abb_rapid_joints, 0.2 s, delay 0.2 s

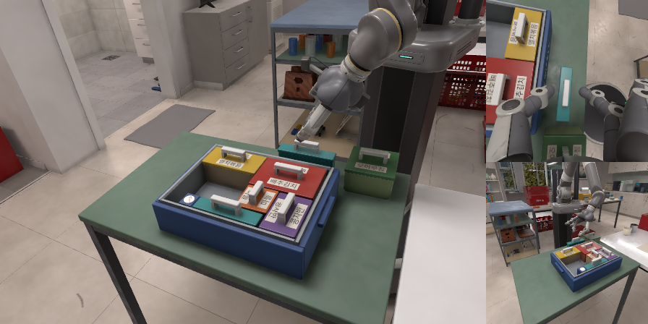R joints -16 28 7 125 143 -56 57, 490 12 887, 10 -54 -84, -93 -34 10, 46, tips 0 -36 176, 30 120 161, 0 33 178, -30 125 157. Torso joints 739. Camera 1091 445 1287, -55 -62 -56, -71 70 -9
MoveAbsJ [-15.9,28.0,6.6,124.7,143.4,-56.0,57.3], vmax, fine, tool0;
g_MoveTo 45.5;
Set_thumb [0.0,-35.6,175.8];
Set_index [30.3,120.4,160.8];
Set_middle [0.0,33.3,178.0];
Set_ring [-30.3,124.7,156.8];
Set_torso [739.5];

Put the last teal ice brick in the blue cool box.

MoveAbsJ [-16.5,30.0,6.0,124.7,143.0,-55.1,59.9], vmax, fine, tool0;
g_MoveTo 45.6;
Set_thumb [0.0,-35.7,175.7];
Set_index [30.3,123.5,157.7];
Set_middle [0.0,33.0,178.1];
Set_ring [-30.3,125.3,156.7];
